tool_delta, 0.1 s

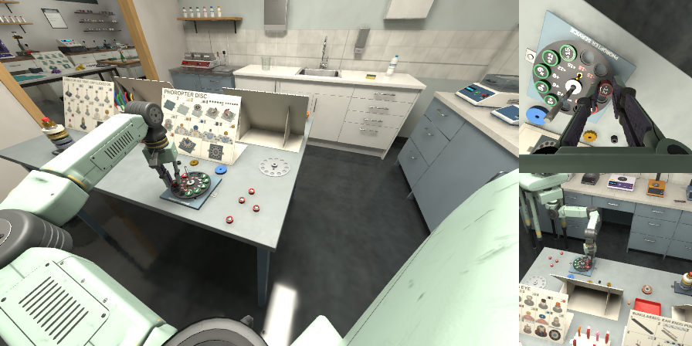R -320 432 474, 0 100 0, -98 0 -18, 22. Base. Head -34 40. Camera 492, 0 64 76, 100 0 0

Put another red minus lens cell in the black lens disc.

R500500512500500500478 B500500500
